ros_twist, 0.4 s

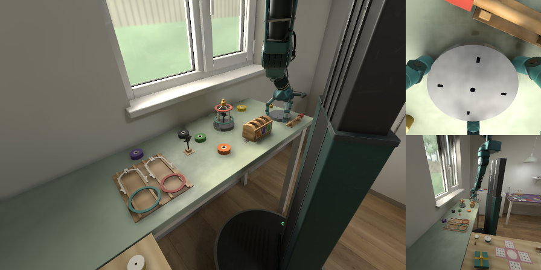R 19 -452 16, -1 0 -100, 64 77 0, 106, tips 0 -62 153, 52 30 153, -53 31 153. Base. Camera 68 514 481, 33 -78 -53, -93 -35 -8

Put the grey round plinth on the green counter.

twist: {linear: {x: 0.000, y: 0.000, z: 0.024}, angular: {x: 0.00, y: 0.00, z: 0.00}}
gripper: {position: 0.087}
thumb: {thumb_x: 0.000, thumb_y: 0.062, thumb_z: -0.012}
index: {index_x: -0.071, index_y: -0.043, index_z: -0.027}
middle: {middle_x: 0.074, middle_y: -0.043, middle_z: -0.027}
cmd_vel: {linear: {x: 0.000, y: 0.000}, angular: {z: 0.000}}
